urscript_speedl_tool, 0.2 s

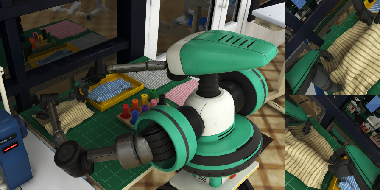R -250 904 1255, 0 100 1, -83 -1 55, 0, tips 15 41 123, 23 54 125, 6 53 124, -10 43 56, -22 42 51. L -378 950 1138, 0 100 1, 54 0 -84, 80, tips 15 0 124, 23 -94 125, 6 -95 125, -10 -40 66, -21 -39 60. Base. Camera 1764, 2 57 82, 100 -4 0

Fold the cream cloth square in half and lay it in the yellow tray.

speedl(in_tool([0.000, 0.000, 0.000, 0.00, 0.00, 0.00]), a=5) # right
rq_move(255) # right
set_thumb([0.000, 0.000, 0.000]) # right
set_index([0.000, 0.000, 0.000]) # right
set_middle([0.000, 0.000, 0.000]) # right
set_ring([0.000, 0.000, 0.000]) # right
set_little([0.000, 0.000, 0.000]) # right
speedl(in_tool([0.001, 0.011, -0.004, 0.00, 0.00, 0.00]), a=5) # left
rq_move(56) # left
set_thumb([0.000, 0.000, 0.000]) # left
set_index([0.000, 0.000, 0.000]) # left
set_middle([0.000, -0.005, 0.000]) # left
set_ring([0.000, 0.000, 0.000]) # left
set_little([0.000, 0.000, 0.000]) # left
set_base([0.000, 0.000, 0.00])
